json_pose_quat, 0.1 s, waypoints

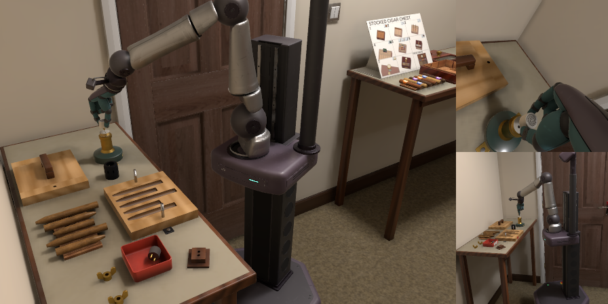R 320 -394 131, 0 0 -100, 4 -100 0, 10, tips 17 29 124, 16 63 125, 7 45 63, -10 43 56, -22 42 51. Base. Camera 1079 676 674, -71 -53 -47, -59 80 -1
{"arm": {"position": [0.320, -0.394, 0.131], "rotation": [0.002, -1.000, -0.019, 0.001], "gripper": 0.010, "thumb": [0.017, 0.029, 0.124], "index": [0.016, 0.063, 0.125], "middle": [0.007, 0.045, 0.063], "ring": [-0.010, 0.043, 0.056], "little": [-0.022, 0.042, 0.051]}, "base": [0.000, 0.000, 0.000]}

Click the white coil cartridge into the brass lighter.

{"arm": {"position": [0.320, -0.394, 0.130], "rotation": [0.000, -1.000, -0.021, 0.001], "gripper": 0.000, "thumb": [0.021, 0.060, 0.112], "index": [0.021, 0.033, 0.111]}}
